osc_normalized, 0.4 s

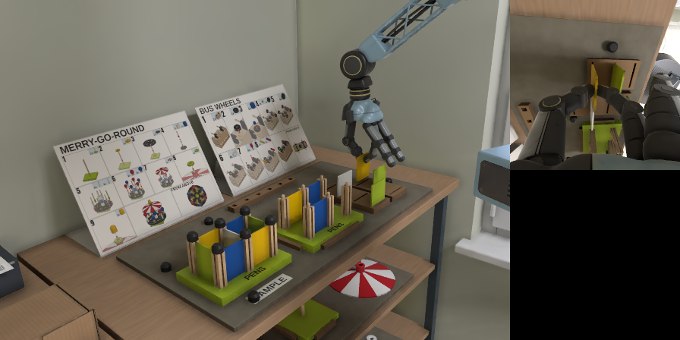R 792 6 115, -8 -4 -100, -92 -38 9, 0, tips 0 -11 174, 30 106 172, 0 8 177, -30 109 169. Camera -377 849 627, 86 -36 -36, -40 -91 -5

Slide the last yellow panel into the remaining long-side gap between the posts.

[-0.167, 0.184, 0.460, 0.000, 0.000, 0.000, 0.99, 0.000, 0.000, 0.000, 0.000, -0.007, 0.001, 0.000, 0.000, 0.000, 0.000, -0.045, 0.026]
